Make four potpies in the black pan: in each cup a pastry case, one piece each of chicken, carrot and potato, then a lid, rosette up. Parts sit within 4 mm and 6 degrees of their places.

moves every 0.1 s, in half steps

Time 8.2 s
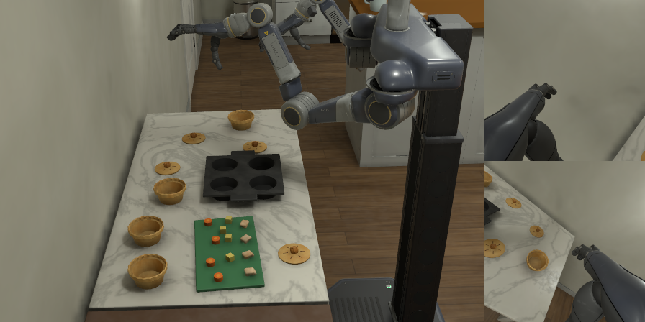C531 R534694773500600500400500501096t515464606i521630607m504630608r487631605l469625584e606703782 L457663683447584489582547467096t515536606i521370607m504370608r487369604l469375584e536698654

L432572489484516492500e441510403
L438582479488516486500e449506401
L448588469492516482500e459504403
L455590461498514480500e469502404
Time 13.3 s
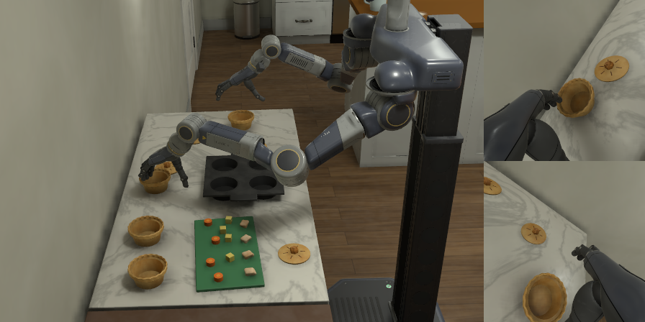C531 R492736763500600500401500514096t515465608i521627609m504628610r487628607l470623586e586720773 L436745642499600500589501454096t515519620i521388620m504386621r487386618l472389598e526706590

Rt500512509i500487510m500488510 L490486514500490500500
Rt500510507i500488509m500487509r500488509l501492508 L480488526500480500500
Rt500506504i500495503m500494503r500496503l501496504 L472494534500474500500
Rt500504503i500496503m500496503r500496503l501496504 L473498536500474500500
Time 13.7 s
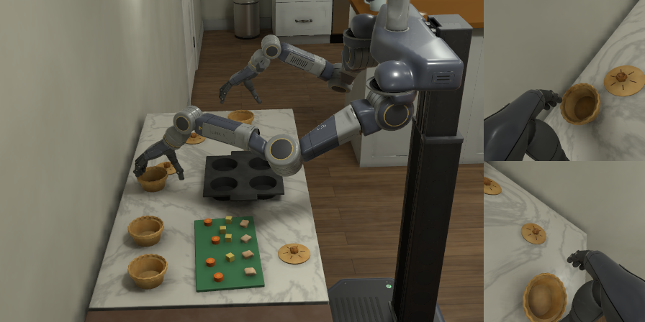C531 R492736763500600500401500514096t515478617i521614619m504615620r487616616l472614595e586720773 L430743649500600500595500468096t515519620i521388620m504386621r487386618l472389598e522702597

Rt500504502i500498501 L476502532500476500500
Rt501500500i500496502m500498501 L482508522500482500500
Rt500495497i500499500m500499500 L490510512500490502500
Rt500501500 L498506504
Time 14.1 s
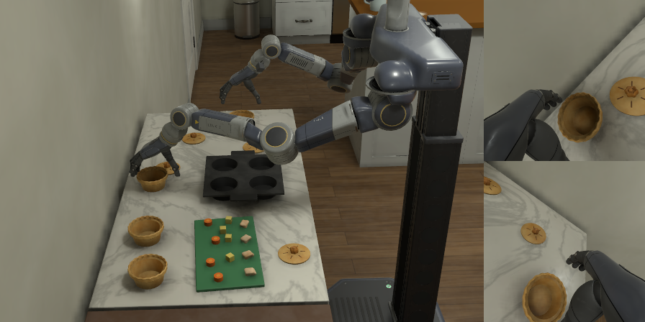C531 R492736763500600500401500514096t515477617i521611621m504613621r487614618l472611597e586720773 L427745654500600500598500479096t515519620i521388620m504386621r487386618l472389598e520698607

Rt500509503i500496502m500497501
Rt500502501i500501500m500501500 L504500498500500500500
Rt500503501i500498501m500499500
Rt500497499i500503498m500502499
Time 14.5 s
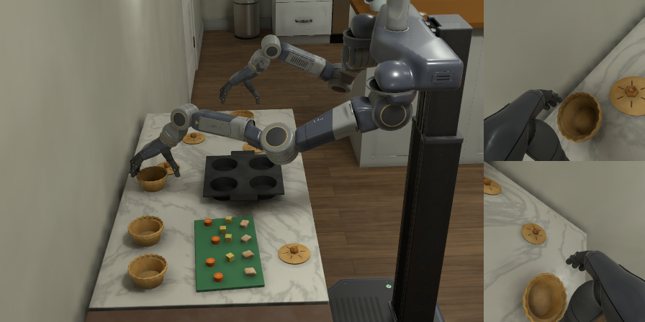C531 R492736763500600500401500514096t515483620i521610621m504612622r487614618l472611597e586720773 L427745654500600500598500479096t515519620i521388620m504386621r487386618l472389598e520698607

Ri500502499m500501500 L502498498
R504498498
R504496498
hold
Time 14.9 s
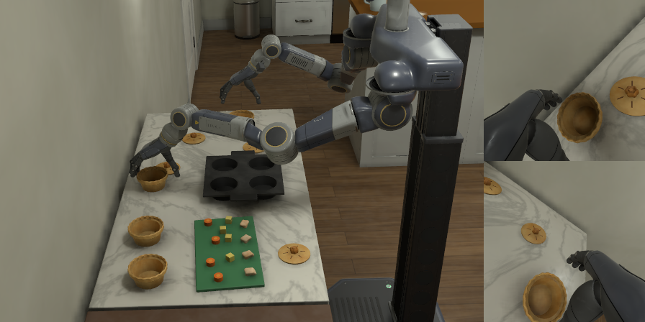C531 R492736763500600500401500514096t515481619i521613620m504614622r487614618l472611597e587721773 L427745654500600500598500479096t515519620i521388620m504386621r487386618l472389598e520698607

hold
hold
L496494506500498500500
L488490514500494500500
L482492522500492500500
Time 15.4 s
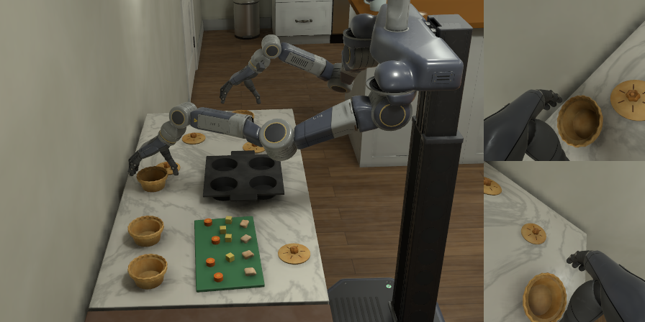C531 R492736763500600500401500514096t515481619i521613620m504614622r487614618l472611597e586720773 L425744655500600500598500481096t515519620i521388620m504386621r487386618l472389598e519696611

L480496524500492500500
L484500520500494502500
L492504512502494502500
R504498496 L500504502
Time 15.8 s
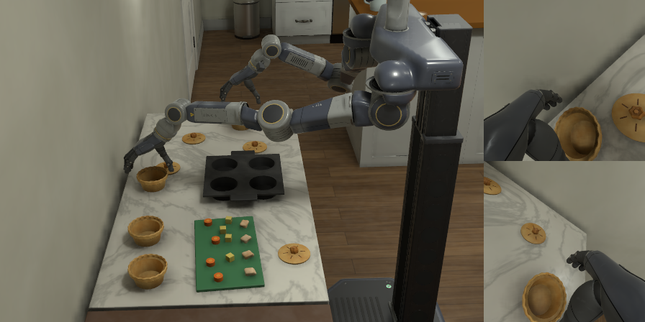C531 R492736763500600500401500514096t515481619i521613620m504614622r487614618l472611597e586720773 L421745660500600500599500486096t515519620i521388620m504386621r487386618l472389598e519689624

hold
hold
hold
hold
